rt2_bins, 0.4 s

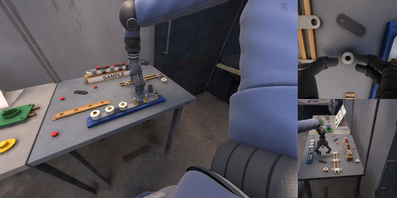R 648 -200 37, 0 1 -100, -100 -1 0, 44, tips 0 -34 158, 15 33 160, -15 32 160. Base. Camera 132 -42 384, 69 -33 -64, -43 -90 0

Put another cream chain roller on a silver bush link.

0 128 129 120 128 127 128 180 128 128 128 128 128 128 128 128 128 128 128 128
